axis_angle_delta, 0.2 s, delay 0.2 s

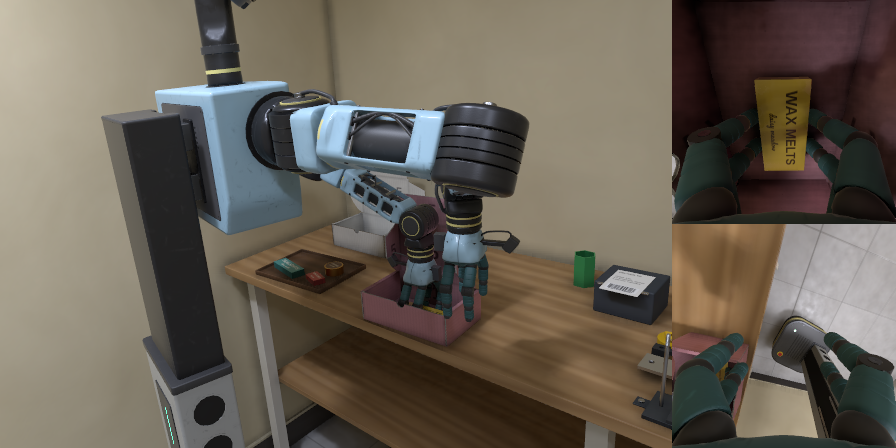R 332 -287 966, 0 0 -100, -87 -50 0, 84, tips 19 -50 131, 19 50 131, -19 50 131, -19 -50 131. L 422 -60 820, 0 0 -100, 97 25 0, 45, tips 19 30 131, 19 -31 131, -19 -30 131, -19 31 131. Base. Camera -290 -918 1410, 48 82 -31, 84 -53 -10

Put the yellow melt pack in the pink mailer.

right position: 0.0 0.0 0.0; rotation: -0.23 -0.97 -0.02 0.1; gripper: 8.4; index: 0.0 0.0 0.0; middle: 0.0 0.0 0.0; ring: 0.0 0.0 0.0
left position: 0.0 0.1 0.0; gripper: 5.0; thumb: 0.0 0.3 0.0; index: 0.0 -0.3 0.0; middle: 0.0 -0.3 0.0; ring: 0.0 0.3 0.0
base: 0.0 0.0 0.0
